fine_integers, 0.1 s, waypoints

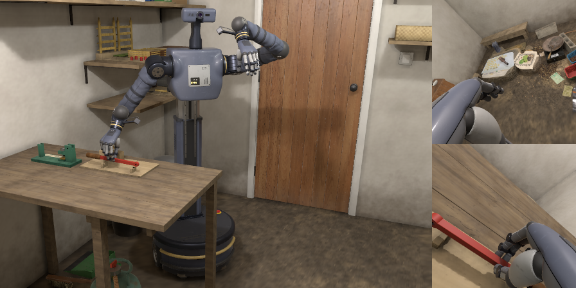R 367 -501 863, 0 0 -100, 76 -65 0, 7, tips 15 35 124, 24 57 125, 6 57 126, -10 40 63, -21 39 57. L 561 68 1280, 0 0 -100, -100 0 0, 96, tips 15 12 123, 21 -106 124, 4 -106 125, -13 -107 122, -28 -104 102. Base. Camera 2286 -678 1522, -90 32 -30, 33 94 2
36722,-50088,86286,28570,13047,-15,700,1545,3508,12431,2384,5725,12525,648,5691,12599,-1003,4048,6328,-2101,3887,5704,56117,6826,127961,22212,-22208,-20,9600,1512,1199,12309,2106,-10568,12422,400,-10623,12529,-1251,-10687,12155,-2811,-10441,10220,0,0,0

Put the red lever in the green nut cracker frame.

36002,-51031,88533,28486,13192,-25,0,1706,5121,11859,2248,5051,12293,602,4723,12112,-1007,4058,6124,-2009,3960,5496,56093,6811,127981,22213,-22209,-1,9600,1512,1199,12309,2106,-10568,12422,400,-10623,12529,-1251,-10687,12155,-2811,-10441,10220,6,-1,-7
